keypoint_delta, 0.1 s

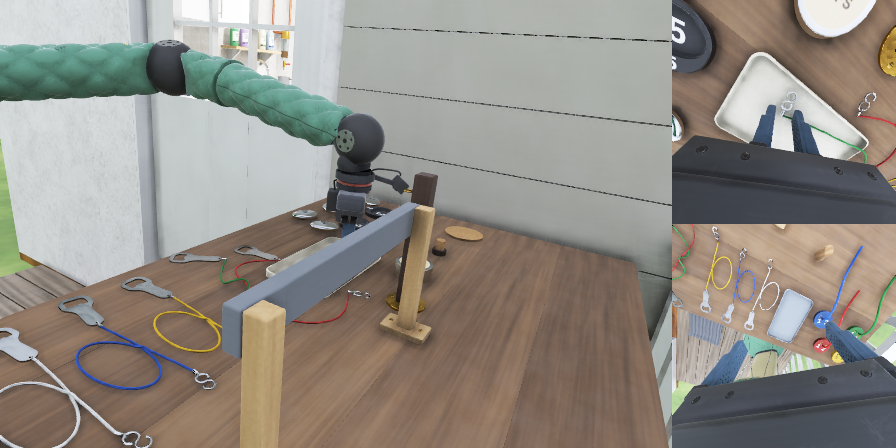R -272 -4 282, 0 100 0, 13 0 -99, 110. L 50 319 758, 0 100 0, -11 0 -99, 24. Camera 348, 3 33 94, 100 -9 0

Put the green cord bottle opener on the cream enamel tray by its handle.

R500500500500500500500500500 L480468498498499470502499530
